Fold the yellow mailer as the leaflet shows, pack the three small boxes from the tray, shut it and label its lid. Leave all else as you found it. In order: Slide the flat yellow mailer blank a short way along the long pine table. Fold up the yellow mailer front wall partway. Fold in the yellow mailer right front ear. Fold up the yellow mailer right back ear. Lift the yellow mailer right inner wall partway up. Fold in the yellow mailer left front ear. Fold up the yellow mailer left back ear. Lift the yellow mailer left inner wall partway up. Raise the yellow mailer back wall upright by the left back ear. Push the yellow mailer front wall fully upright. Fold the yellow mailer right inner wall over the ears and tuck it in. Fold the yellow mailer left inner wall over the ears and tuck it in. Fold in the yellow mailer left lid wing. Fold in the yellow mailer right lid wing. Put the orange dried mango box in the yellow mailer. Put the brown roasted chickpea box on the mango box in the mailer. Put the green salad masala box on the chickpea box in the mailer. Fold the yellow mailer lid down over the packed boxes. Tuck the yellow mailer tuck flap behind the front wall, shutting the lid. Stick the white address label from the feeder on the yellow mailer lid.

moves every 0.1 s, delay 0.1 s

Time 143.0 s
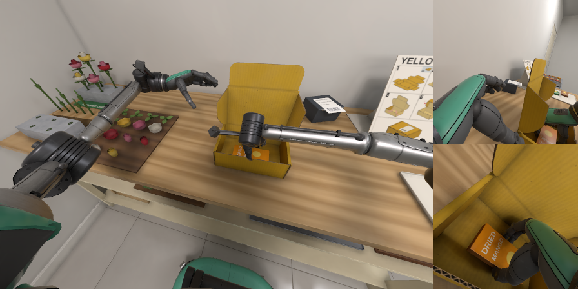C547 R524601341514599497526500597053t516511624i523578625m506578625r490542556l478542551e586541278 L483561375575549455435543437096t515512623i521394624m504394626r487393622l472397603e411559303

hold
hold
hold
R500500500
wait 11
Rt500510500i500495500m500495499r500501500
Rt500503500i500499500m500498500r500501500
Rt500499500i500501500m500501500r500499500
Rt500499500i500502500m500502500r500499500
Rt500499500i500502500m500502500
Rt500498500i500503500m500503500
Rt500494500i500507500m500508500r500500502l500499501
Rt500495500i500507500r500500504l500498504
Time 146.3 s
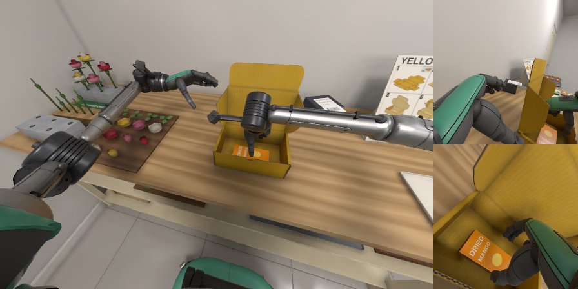C547 R524586340513599497526499597068t515505624i524588625m506588625r490541565l478540559e588533278 L483560375575549455435543437096t515512623i521394624m504394626r487393622l472397603e411559303

R516474458
R528485458
R539492464
R548497470e540498456
R551500473e538499450
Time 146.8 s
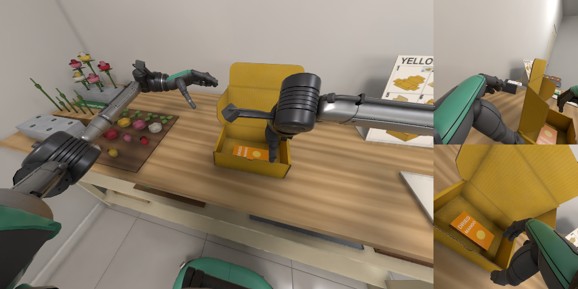C547 R535574322513599498526499597068t515505624i524588625m506588625r490540566l479539560e602529266 L483560375575549455435543437096t515512623i521394624m504394626r487393622l472397603e411559303

R552500475e536502444
R552501477e530503441
R553501481
R554501484
R554502486
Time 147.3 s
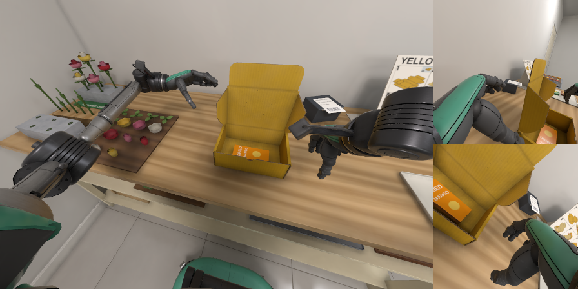C547 R561574309513599497526499597068t515505624i524588625m506588625r490540566l479539560e619530237 L483560375575549455435543437096t515512623i521394624m504394626r487393622l472397603e411559303

R554502487500501500500
R555502487
R555503487
R555502488500500500500
R555502488
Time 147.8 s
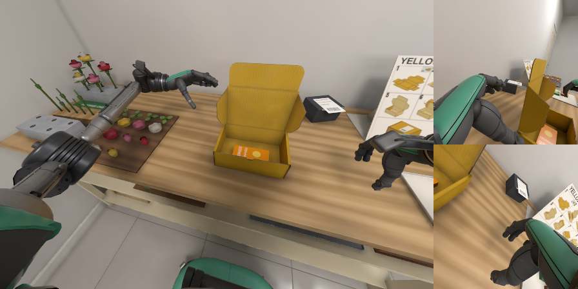C547 R590576303513599497527499596068t515505624i524588625m506588625r490540566l479539560e622531207 L483561375575549455435543437096t515512623i521394624m504394626r487393622l472397603e411559303

R555502488
R554502487e492503471
R554502487
R555502488
R555503488
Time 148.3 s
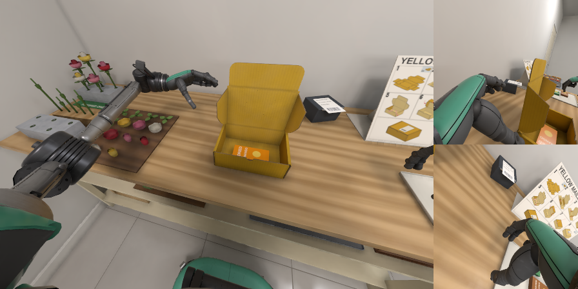C547 R618577296513599497526500596068t515505624i524588625m506588625r490540566l479539560e618532190 L483561375575549455435543437096t515512623i521394624m504394626r487393622l472397603e411559303

R555502488
R555502488
R555502487e499503497
R554502487e501505502
R554502488
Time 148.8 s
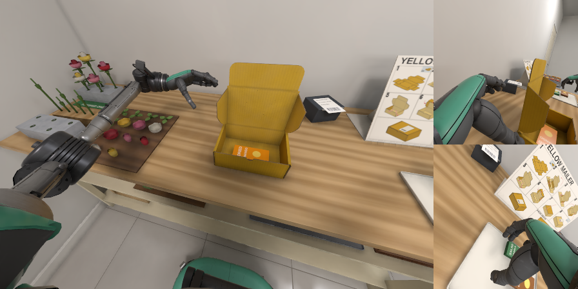C547 R647578290513599496527500596068t515505624i524588625m506588625r490540566l479539560e616532185 L483560375575549455435543437096t515512623i521394624m504394626r487393622l472397603e411559303

R555502488500501500500
R555503488
R554504488
R550510488
R537525491
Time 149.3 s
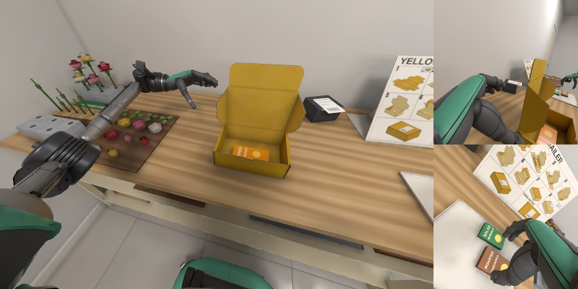C547 R675580284513599496527500596068t515505624i524588625m506588625r490540566l479539560e618532191 L483561375575549455435543437096t515512623i521394624m504394626r487393622l472397603e411559303

R521537495
R509528498
hold
hold
R499499499
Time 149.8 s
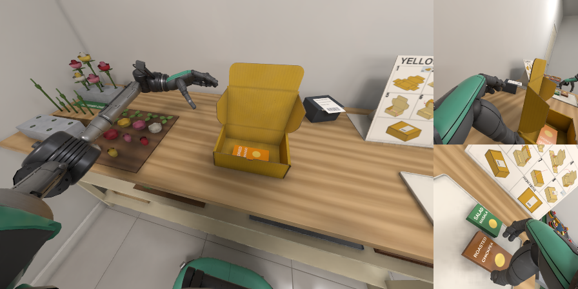C547 R686591281513599496527500596068t515505624i524588625m506588625r490540566l479539560e620533197 L483561375575549455435543437096t515512623i521394624m504394626r487393622l472397603e410559303

hold
hold
hold
hold
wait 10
R502510499t500499500i500502500m500501500
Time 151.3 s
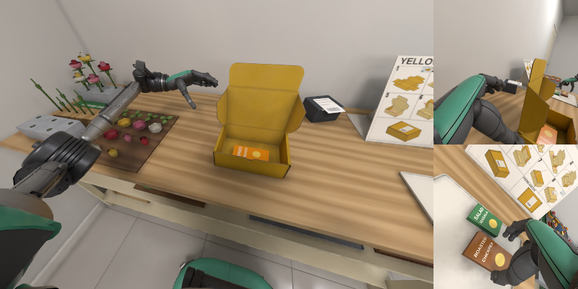C547 R685591281513599496527500596068t515505624i524588625m506588625r490540566l479539560e620533196 L483561375575549455435543437096t515512623i521394624m504394626r487393622l472397603e411559303

R505519498
R504521498i500501500
R501516499m500501500
R500513499
R500511499
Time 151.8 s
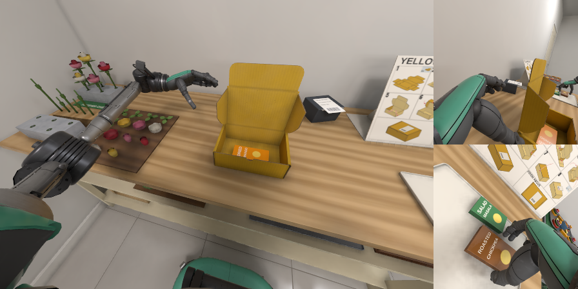C547 R687599280513599496527500596070t515505624i524589625m506589625r490540566l479539560e620533198 L483561375575549455435543437096t515512623i521394624m504394626r487393622l472397603e411559303

R500508500
hold
hold
R500501499i500501500
hold
R500500499500499500500t500505500i500495500m500495500
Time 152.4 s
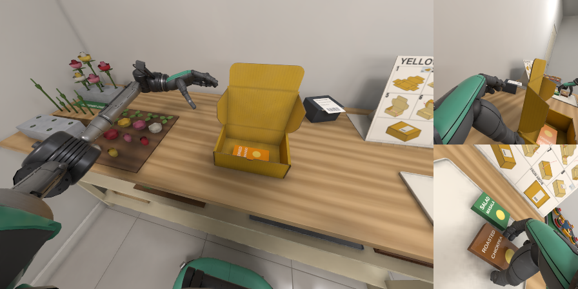C547 R687602280513599497527499596070t515504624i523589625m506589625r490540566l479539560e621533199 L483561375575549455435543437096t515512623i521394624m504394626r487393622l472397603e411559303

R500499500
R500498500i500494500m500495500
Rt500504500i500495500m500495500
Rt499504500i500495500m500495500
Rt499504500i500495500m500495500
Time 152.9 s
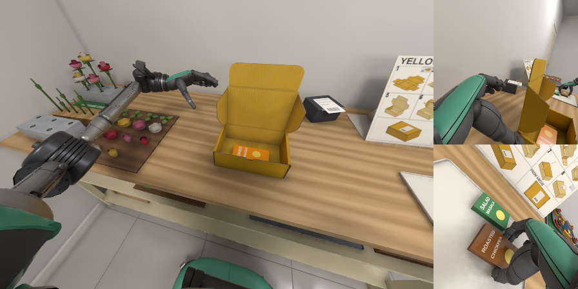C547 R687601280513599497527500596058t516510625i523582625m506583625r490540566l479539560e620533199 L483561375575549455435543437096t515512623i521394624m504394626r487393622l472397603e411559303

R500499500t500499500i501500500m500495500
Rt500504500i500499500m500499500
Rt501509499i500497500m500497499r500500498l500500498
Rt501516499i499494500m500496499r500500497
Rt501513499m500494499l500500497
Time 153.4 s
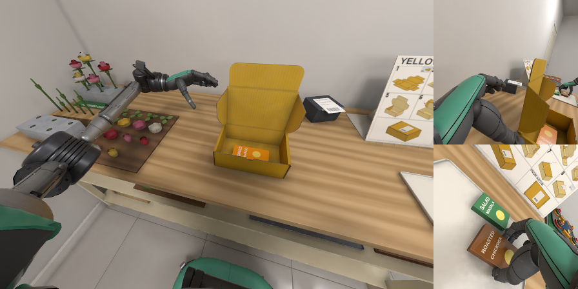C547 R687601280513599497527500596054t515511624i524581625m506581626r490540565l479540559e620533199 L483561375575549455435543437096t515512623i521394624m504394626r487393622l472397603e411559303

Rt500514498i499492499m500492498r500500497
R500485499r500500497l501500498
R500462499l501501498
R489452502t501513499m500493499r500500497l501501498
R474458506e496499483
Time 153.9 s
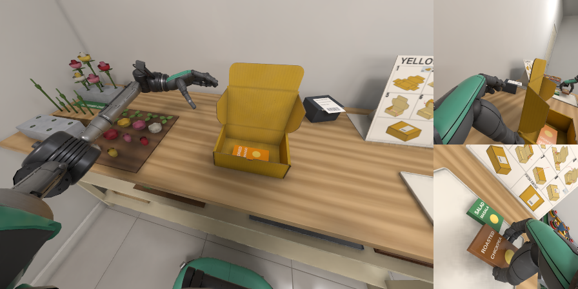C547 R687592280514599497527499596053t515512624i523580625m506580625r491540561l479540555e620533197 L483561375575549455435543437096t515512623i521394624m504394626r487393622l472397603e410559303

R459474510t501514499r500500497l500500498e494502480
R449486512
R444494513r499501498l500500498
R443495514
R443496514
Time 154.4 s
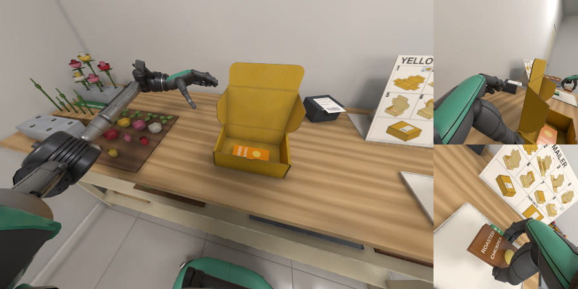C547 R663582286514599497527499596053t515512624i523579625m506580625r490540558l479540553e617532188 L483560375575549455435543437096t515512623i521394624m504394626r487393622l472397603e411559303

R442495514r500501499l500501499
R443496513e500502500
R443495514
R443495514r500501499
R443496514
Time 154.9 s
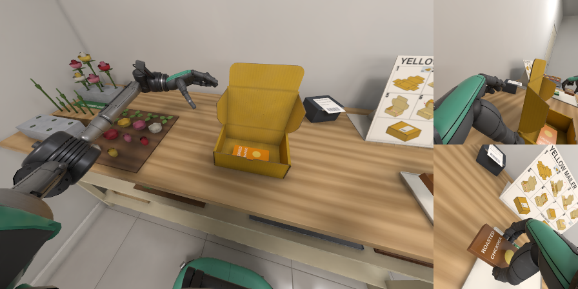C547 R634579293514599497527499596053t515512624i523579625m506580625r490541557l478541551e616532186 L483561375575549455435543437096t515512623i521394624m504394626r487393622l472397603e411559303

R443496514
R443495514499500500500
R443495514
R444495514
R444495514
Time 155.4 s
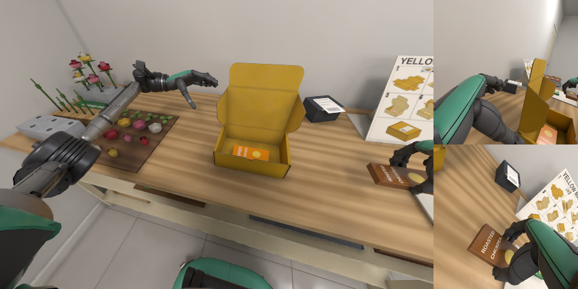C547 R605577300514599497527499596053t515512624i523579625m506580625r490542556l478542551e620531196 L483561375575549455435543437096t515512623i521394624m504394626r487393622l472397603e411559303

R443495514500499501500
R443495514
R444495514e500497555
R444496514e495493559
R444496515
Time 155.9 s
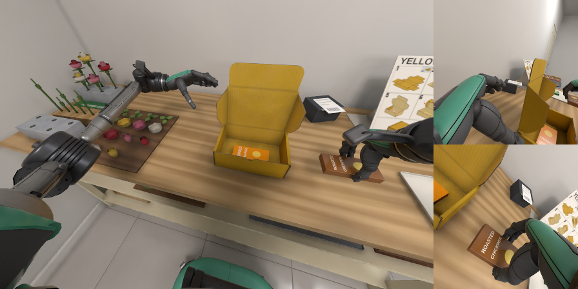C547 R576575308513599497526500597053t515512624i523579625m506580625r490542556l478542551e622531220 L483561375575549455435543437096t515512623i521394624m504394626r487393622l472397603e411559303

R443498516
R444499517
R444499518
R444499519e465496558
R445500519e460495553
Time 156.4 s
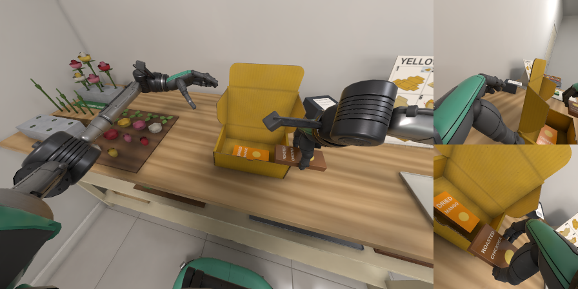C547 R547574316513599497526500597053t515512624i523579625m506580625r490542556l478542551e613530252 L483561375575549455435543437096t515512623i521394624m504394626r487393622l472397603e411559303

R446501521e456496548
R455504529
R468509540501499500500
R483518543
R493527536
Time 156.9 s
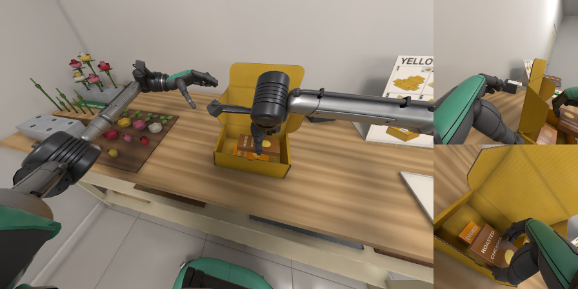C547 R524577332513599497526500597053t515512624i523579625m506580625r490542556l478542551e593529275 L483561375575549455435543437096t515512623i521394624m504394626r487393622l472397603e411559303

R499534524
R502538512e496516502
R502535504e499513500
R502527500
R501515499
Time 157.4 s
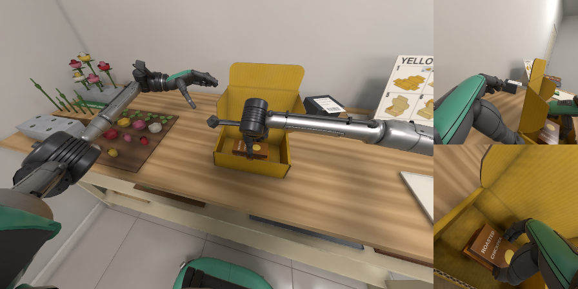C547 R523594341513599497525500597053t515512624i523579625m506580625r490542556l478542551e587536278 L483561375575549455435543437096t515512623i521394624m504394626r487393622l472397603e411559303

R501506500500500500500
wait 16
Ri501494500m499493499r499501500
hold
hold
hold
